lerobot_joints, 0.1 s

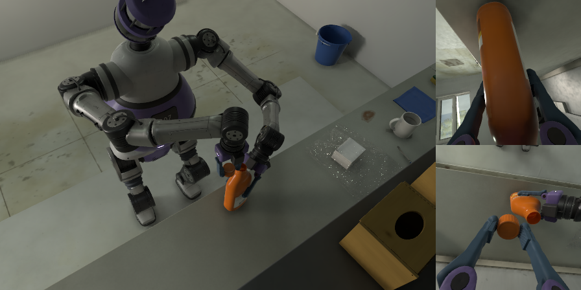R joints 107 -5 -81 44 -83 107 -121, 568 15 306, 0 0 -100, 12 99 0, 38. L joints 53 31 -46 92 -95 68 146, 564 72 120, 18 -74 -64, 97 24 -1, 60. Torso joints 218. Camera 969 -340 1168, -46 35 -81, 56 83 4
{"right_j1.pos": 106.9, "right_j2.pos": -5.3, "right_j3.pos": -80.8, "right_j4.pos": 43.7, "right_j5.pos": -83.5, "right_j6.pos": 107.5, "right_j7.pos": -121.5, "right_grip.pos": 38, "left_j1.pos": 52.7, "left_j2.pos": 31.4, "left_j3.pos": -46.2, "left_j4.pos": 92.0, "left_j5.pos": -95.3, "left_j6.pos": 67.8, "left_j7.pos": 146.1, "left_grip.pos": 60, "t1.pos": 218.1}

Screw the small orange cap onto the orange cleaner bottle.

{"right_j1.pos": 108.1, "right_j2.pos": -12.3, "right_j3.pos": -80.6, "right_j4.pos": 34.8, "right_j5.pos": -83.8, "right_j6.pos": 107.5, "right_j7.pos": -131.9, "right_grip.pos": 28, "left_j1.pos": 52.5, "left_j2.pos": 31.4, "left_j3.pos": -46.3, "left_j4.pos": 92.2, "left_j5.pos": -95.5, "left_j6.pos": 67.5, "left_j7.pos": 146.1, "left_grip.pos": 51, "t1.pos": 218.3}
